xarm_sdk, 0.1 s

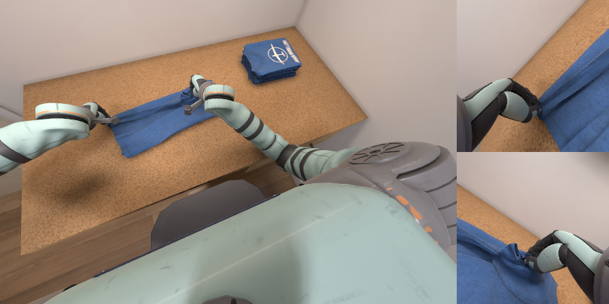R 532 -84 852, 36 20 -91, 93 -11 35, 0, tips 16 38 102, 19 48 106, 5 44 104. L 533 223 827, 9 1 -100, -99 -14 -9, 0, tips 15 -37 103, 18 -47 105, 6 -39 102. Base. Camera 136 -24 1303, 29 -19 -94, -38 -92 7
right.set_servo_cartesian([532.4, -83.8, 851.7, 159.2, -13.1, 88.2])
right.set_gripper_position(0)
right.move_thumb(15.8, 38.4, 102.4)
right.move_index(18.7, 48.1, 106.1)
right.move_middle(4.6, 43.9, 103.9)
left.set_servo_cartesian([533.1, 223.4, 827.5, -174.7, 0.0, -82.0])
left.set_gripper_position(0)
left.move_thumb(14.8, -36.5, 102.6)
left.move_index(18.2, -47.4, 105.3)
left.move_middle(5.8, -39.2, 102.3)
base.move(0.0, 0.0, 0.0)

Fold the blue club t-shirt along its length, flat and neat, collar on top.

right.set_servo_cartesian([529.3, -81.4, 851.5, 157.5, -15.2, 83.7])
right.move_thumb(18.6, 68.2, 82.3)
right.move_index(15.6, 21.3, 91.2)
right.move_middle(3.9, 33.7, 97.9)
left.set_servo_cartesian([532.7, 223.4, 826.7, -174.6, 0.1, -82.0])
left.move_thumb(18.2, -67.1, 82.7)
left.move_index(16.1, -22.1, 91.0)
left.move_middle(4.3, -33.5, 98.7)
base.move(0.0, 0.2, 0.0)
